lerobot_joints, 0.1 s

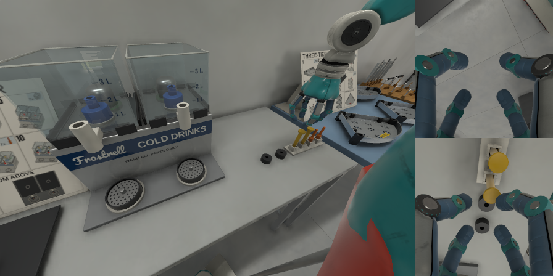R joints 42 107 -85 122 83 -44 -99, 246 -516 875, 0 1 -100, -60 80 1, 36, tips 0 -25 123, 25 0 123, 0 24 123, -24 0 123. L joints 93 105 -122 135 -99 57 -45, 272 428 943, 1 0 -100, 0 -100 0, 45, tips 0 30 123, 29 0 123, 0 -29 123, -29 0 123. Torso joints 501. Base. Head -38 40. Camera 143 -53 1104, 60 -47 -64, -62 -79 0
{"right_j1.pos": 42.4, "right_j2.pos": 107.4, "right_j3.pos": -85.3, "right_j4.pos": 121.7, "right_j5.pos": 83.0, "right_j6.pos": -44.1, "right_j7.pos": -99.3, "right_grip.pos": 29, "right_thumb_x.pos": 0.0, "right_thumb_y.pos": -25.0, "right_thumb_z.pos": 123.2, "right_index_x.pos": 24.7, "right_index_y.pos": 0.0, "right_index_z.pos": 123.2, "right_middle_x.pos": 0.0, "right_middle_y.pos": 24.5, "right_middle_z.pos": 123.3, "right_ring_x.pos": -24.5, "right_ring_y.pos": 0.0, "right_ring_z.pos": 123.0, "left_j1.pos": 93.3, "left_j2.pos": 105.1, "left_j3.pos": -121.8, "left_j4.pos": 134.9, "left_j5.pos": -99.1, "left_j6.pos": 56.6, "left_j7.pos": -44.5, "left_grip.pos": 36, "left_thumb_x.pos": 0.0, "left_thumb_y.pos": 29.6, "left_thumb_z.pos": 123.2, "left_index_x.pos": 29.1, "left_index_y.pos": 0.0, "left_index_z.pos": 122.9, "left_middle_x.pos": 0.0, "left_middle_y.pos": -29.1, "left_middle_z.pos": 122.9, "left_ring_x.pos": -29.1, "left_ring_y.pos": 0.0, "left_ring_z.pos": 122.9, "t1.pos": 500.9, "forward.pos": 0.0, "left.pos": 0.0, "turn_left.pos": 0.0, "pan.pos": -38.1, "tilt.pos": 39.9}

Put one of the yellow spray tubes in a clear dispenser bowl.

{"right_j1.pos": 40.1, "right_j2.pos": 105.9, "right_j3.pos": -86.6, "right_j4.pos": 119.6, "right_j5.pos": 81.1, "right_j6.pos": -41.1, "right_j7.pos": -99.3, "right_grip.pos": 28, "right_thumb_x.pos": 0.0, "right_thumb_y.pos": -25.0, "right_thumb_z.pos": 123.2, "right_index_x.pos": 24.5, "right_index_y.pos": 0.0, "right_index_z.pos": 122.9, "right_middle_x.pos": 0.0, "right_middle_y.pos": 23.9, "right_middle_z.pos": 123.4, "right_ring_x.pos": -24.6, "right_ring_y.pos": 0.0, "right_ring_z.pos": 123.0, "left_j1.pos": 93.3, "left_j2.pos": 105.1, "left_j3.pos": -121.8, "left_j4.pos": 134.9, "left_j5.pos": -99.1, "left_j6.pos": 56.6, "left_j7.pos": -44.6, "left_grip.pos": 37, "left_thumb_x.pos": 0.0, "left_thumb_y.pos": 29.5, "left_thumb_z.pos": 123.2, "left_index_x.pos": 29.7, "left_index_y.pos": 0.0, "left_index_z.pos": 122.6, "left_middle_x.pos": 0.0, "left_middle_y.pos": -29.6, "left_middle_z.pos": 122.6, "left_ring_x.pos": -29.6, "left_ring_y.pos": 0.0, "left_ring_z.pos": 122.6, "t1.pos": 500.9, "forward.pos": 0.2, "left.pos": 0.0, "turn_left.pos": 0.0, "pan.pos": -38.1, "tilt.pos": 40.0}
